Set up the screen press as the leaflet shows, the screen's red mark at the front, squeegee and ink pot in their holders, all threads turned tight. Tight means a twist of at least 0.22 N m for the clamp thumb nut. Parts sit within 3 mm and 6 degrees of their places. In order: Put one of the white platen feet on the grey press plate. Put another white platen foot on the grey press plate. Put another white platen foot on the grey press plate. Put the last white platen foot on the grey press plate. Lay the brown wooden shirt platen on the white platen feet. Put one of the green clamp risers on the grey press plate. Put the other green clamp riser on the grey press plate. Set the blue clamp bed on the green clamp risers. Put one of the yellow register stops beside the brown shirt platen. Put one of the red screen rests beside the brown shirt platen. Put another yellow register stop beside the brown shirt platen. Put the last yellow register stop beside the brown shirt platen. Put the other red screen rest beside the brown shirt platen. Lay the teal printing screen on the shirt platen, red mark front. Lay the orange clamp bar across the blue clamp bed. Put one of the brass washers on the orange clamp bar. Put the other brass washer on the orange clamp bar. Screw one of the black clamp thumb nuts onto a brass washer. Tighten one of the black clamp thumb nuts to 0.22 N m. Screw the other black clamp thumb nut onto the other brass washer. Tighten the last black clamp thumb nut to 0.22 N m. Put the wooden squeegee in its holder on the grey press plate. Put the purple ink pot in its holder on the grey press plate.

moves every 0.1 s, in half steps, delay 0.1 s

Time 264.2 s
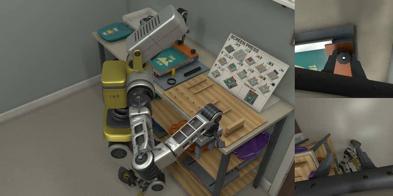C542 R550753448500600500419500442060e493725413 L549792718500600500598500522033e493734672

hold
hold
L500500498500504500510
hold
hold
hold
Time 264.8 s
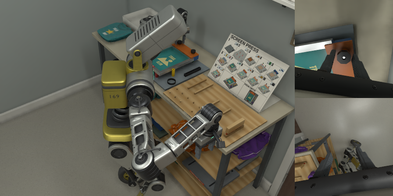C542 R550753448500600500419500442060e493725413 L549792718500600500598500520042e493733672

L502482498
L503454493
L510442469500506500490
L522454430500512500500
L530474401500516500500
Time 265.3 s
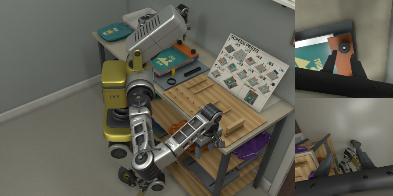C542 R550753448500600500419500442060e493725413 L550784713500600500599500517032e491731672

L532490391500518500500
L531500389498520500500
L533502388498520500500
L535502388498518500500
L535500388498518500500
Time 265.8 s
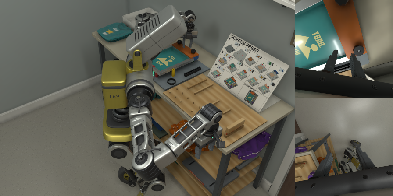C542 R550753448500600500419500442060e493725413 L559781684500600501600500500032e487728673

L534500390498520500500
L534500390498520498500
L534500390500518500500
L532500391500518500500
L534500390498520500500
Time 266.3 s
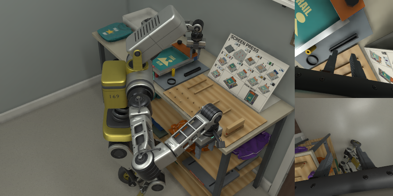C542 R550753448500600500419500442060e493725413 L567781655500600500598500482032e496735671

L532502391498520500500e568530475
L534500390500518500500
L534500390500518500500
L534500390500520500500e575514459
L532500391500520500500e575498457
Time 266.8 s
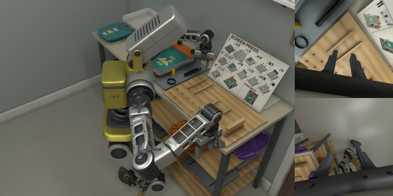C542 R550753448500600500419500442060e493725413 L575781628500600500594500467032e515744663

L534500390500518498500e574490453
L534502390498518500500e571486450
L534500392498520500500e571490440
L532500391500520500500e569488432
L531500389500518498500e566484426
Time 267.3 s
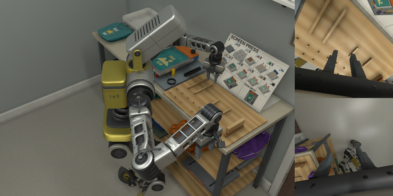C542 R550753448500600500419500442060e493724413 L585781596500600500586500449032e535742649

L534498390500518498500e559488422
L534498392498520500500e555494412
L532500391498520500500
L532502391500518498500
L534500390500518498500
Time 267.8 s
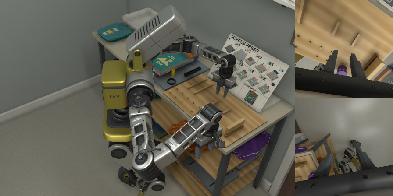C542 R550753448500600500419500442060e493725413 L593781566499600500576500435032e551739627

L534500390500520498500
L534500390500520498500
L533502395500518498500
L531508399500518500500
L525514419500514500500
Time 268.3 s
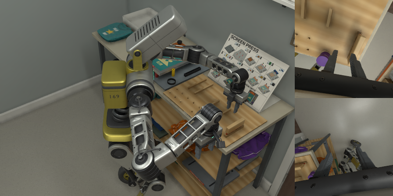C542 R550753448500600500419500442060e493725413 L602782537500600500563500423032e557735597

L515522448500508498500
L509520476498504498500
L505512493
hold
hold
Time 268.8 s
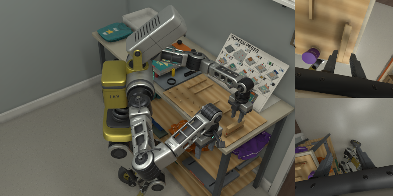C542 R550753448500600500419500442060e493725413 L605786527500600500559500419032e555734579

hold
L493524497500500498500
L485548497500502498500
L487556497
L496550499
L500544498
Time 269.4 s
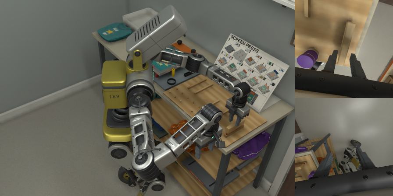C542 R550753448500600500419500442060e493725413 L603794527501600500558499418032e554738581

L500536500
L500520500
hold
hold
L500500500498500498476
